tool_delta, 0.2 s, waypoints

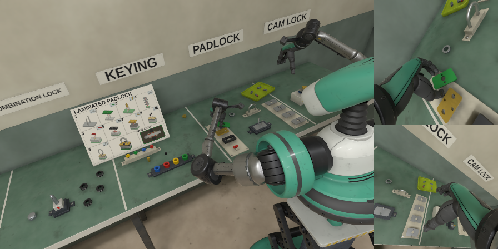R 404 537 1030, 0 100 0, -22 0 98, 96, tips 15 -12 123, 21 106 124, 4 106 125, -13 107 122, -28 104 102. L 79 817 1006, -8 100 0, -4 -1 -100, 50, tips 15 -14 124, 23 -79 125, 6 -79 126, -10 -40 66, -21 -39 60. Camera 1701, -8 62 78, 99 13 0

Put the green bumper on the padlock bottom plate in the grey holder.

L500500502500500500499t500500500i500500500m500500500r500500500l500500500
